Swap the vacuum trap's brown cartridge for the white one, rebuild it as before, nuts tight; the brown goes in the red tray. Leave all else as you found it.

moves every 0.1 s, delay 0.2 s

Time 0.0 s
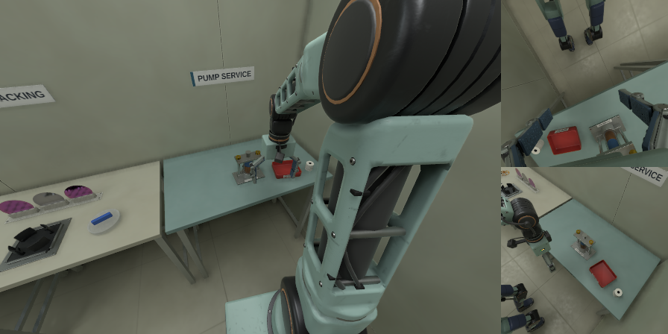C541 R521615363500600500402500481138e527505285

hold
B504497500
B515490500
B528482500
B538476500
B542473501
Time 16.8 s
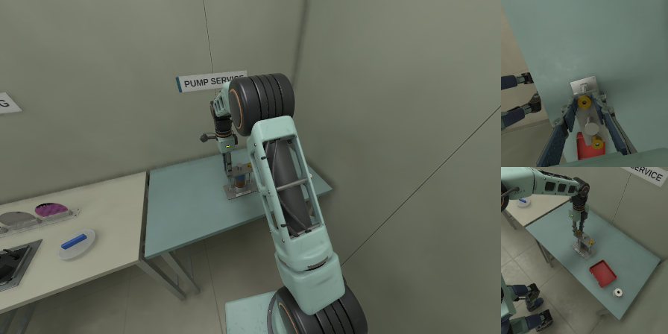C541 R473630396500600500473500596037e503527320

R500500500500447500500
R500500500500444500500
R500500500500444500500
R500500500499444500500
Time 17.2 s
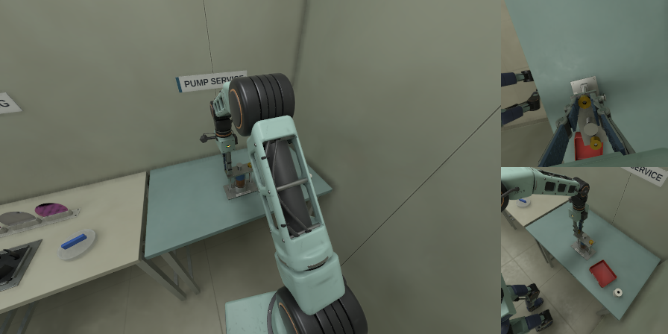C541 R472630396500600500450500587026e504527321

R500500500499445500500e515502508
R500500500500445500500
R500500500499444500500
R500500500499444500500
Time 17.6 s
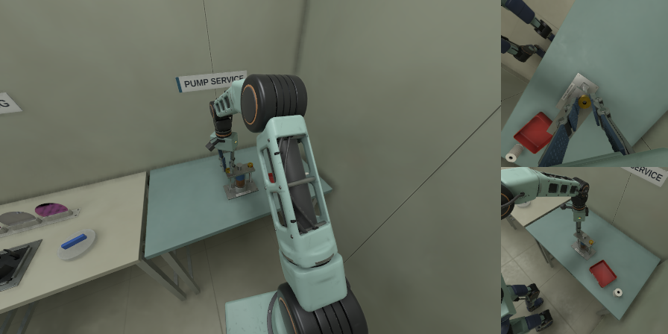C541 R472630396500600500402500521026e510528323

R500500500500444500500
R500500500500445500500
R499500500499444500500
R499500500500444500500
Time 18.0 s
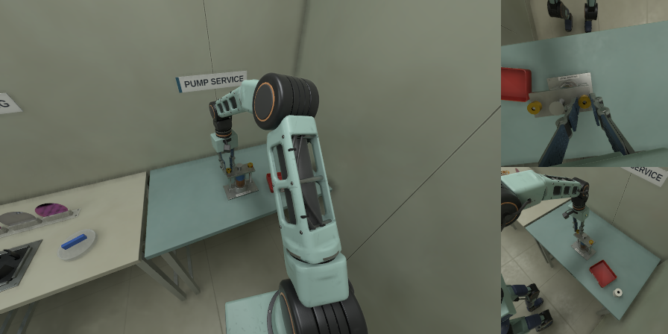C541 R473630396500600500419500442026e515529325

R499500500500444500500
R499500500499444500500e515508508
R499500500499445500500
R499500500499444500500
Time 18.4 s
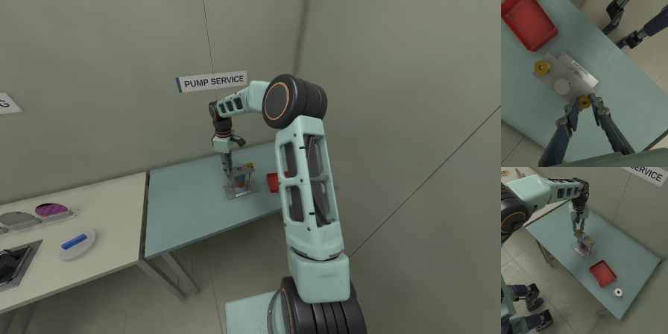C541 R473630396500600500489500401026e520531328

R499500500499444500500
R499501499499444500500
R499501499499444500500
R499501499499444500500
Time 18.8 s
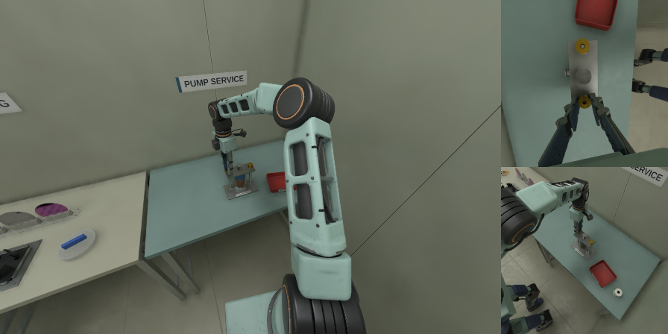C541 R473630396500600501566500425026e526533331

R500501499499445500500
R500501499499448499500e511513509
R500501499499467499500
hold
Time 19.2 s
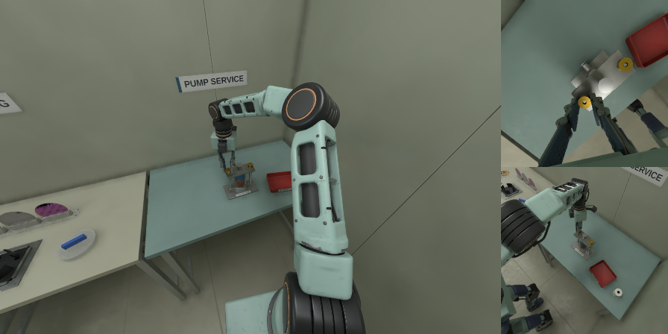C541 R472630396499600501600501499026e531537334

hold
hold
R500501499499523500511
R500501499499546500500
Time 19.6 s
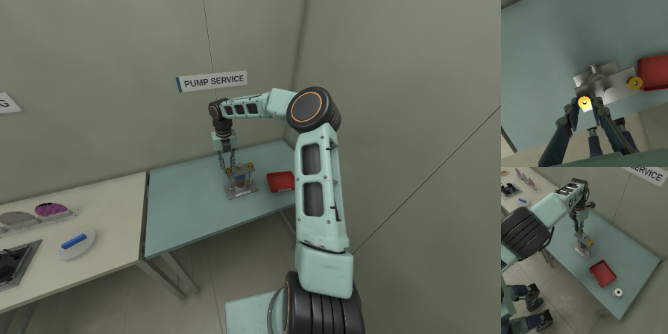C541 R472630396500600501596500528026e534539335

R500500500500556499500
R500499501500556499500
R500499500500555500500
R500500500500556500500
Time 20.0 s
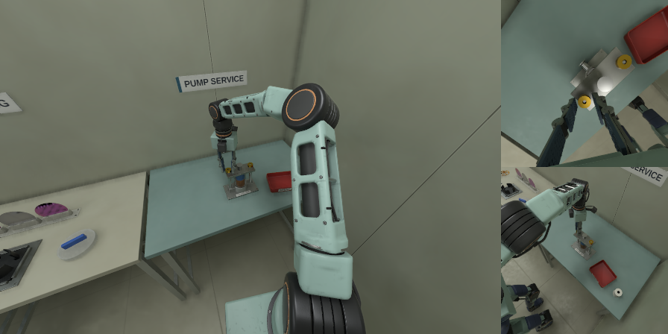C541 R473630396500600500597500474037e530536333

R500500500500557500500
R499500500500555500500
R500499500500555499500
R500499500500556499500e489495495
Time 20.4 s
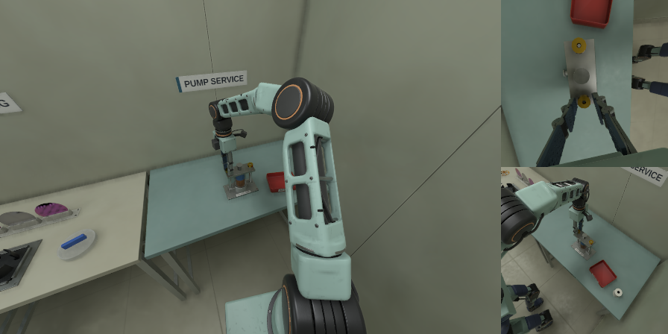C541 R473630396500600500545500411037e524532330

R500500501501556500500
R501501500501556500500
R500500500500556500500
R499499500500555500500
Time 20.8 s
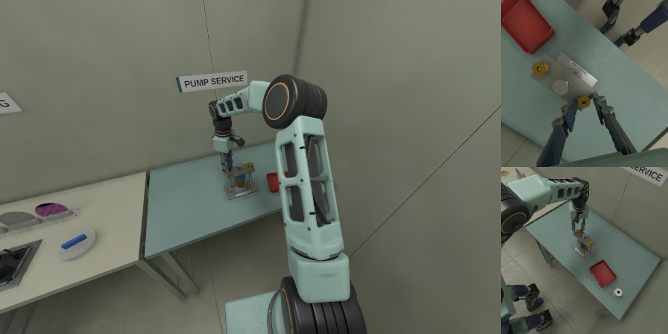C541 R473630396500600500464500407037e519530327

R500500500500555500500
R500500500500556500500
R500500500500556499500
R500500500500556499500
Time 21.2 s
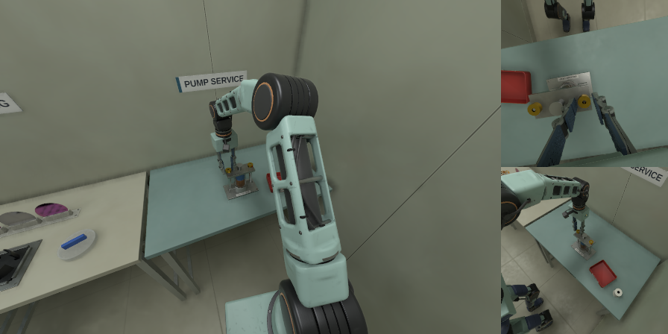C541 R472630396500600500407500464037e514528325

R500500500500556500500
R500500500501555500500
R500500500500555500500e491499495
R500500500500556500500
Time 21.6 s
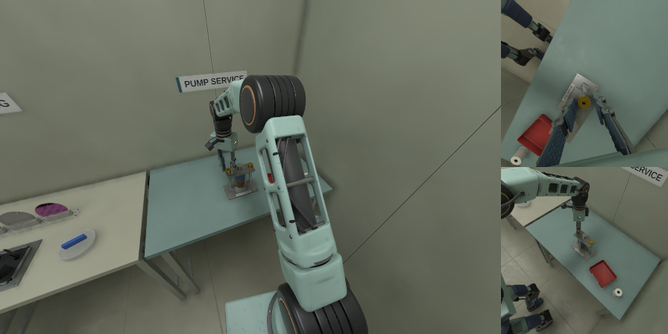C541 R472630396500600500411500546037e508528322

R501500500500556499500
R500500499500556499500
R499500500500556500500
R500500500501552500500
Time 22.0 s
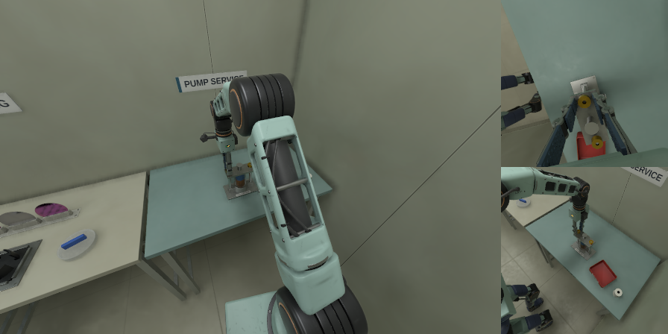C541 R472630396500600500473500596037e503527320

R500500500501533500500
R500500500500512500500
hold
hold
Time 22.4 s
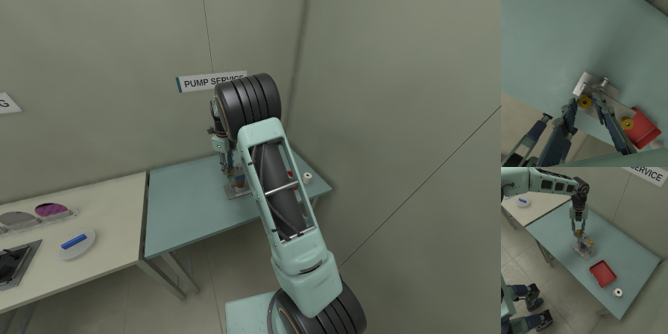C541 R472630396500600500542500591037e498527318

R500500500500476500475
R500500500500453500500
R500499500500445500500
R500499500500444500500
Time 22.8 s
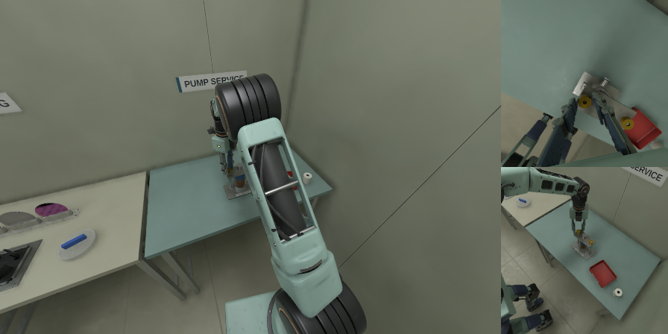C541 R473630396500600500530500595036e499528319

R500499500500444500500e516500506
R500500500500444500500
R500500500499444501500
R500500500499445500500
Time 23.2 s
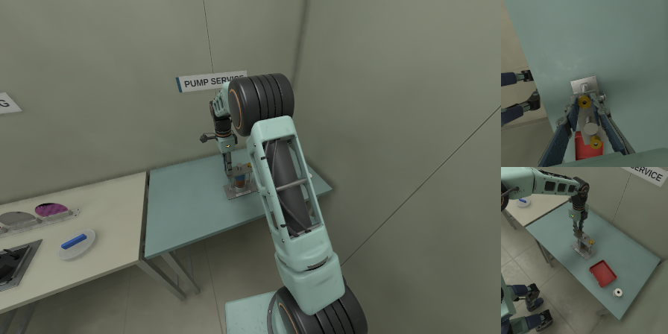C541 R473630396500600500451500587027e505527321

R500500500499444500500
R500500500499444500500
R500500500499445500500
R500500500500445500500
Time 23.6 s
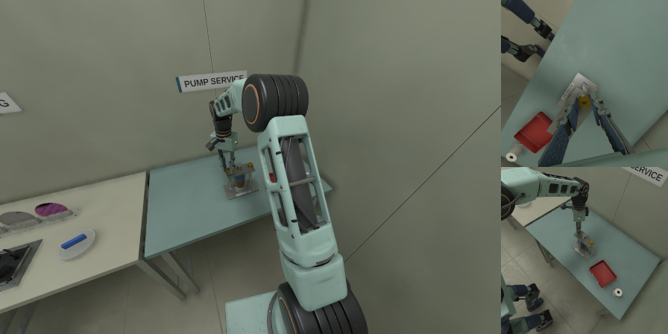C541 R472630396500600500402500521027e510528323

R500500500500445500500
R500500500499444500500
R500500500499444500500
R500500500499444500500
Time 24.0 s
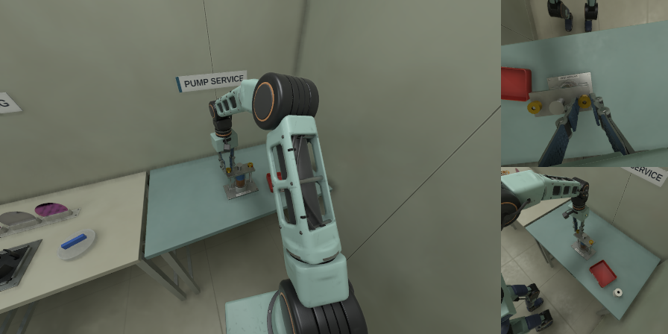C541 R473630396500600500419500442027e515529325

R500500500499445500500e516506508
R500500500499445500500
R500500500499444501500
R500500500499443500500
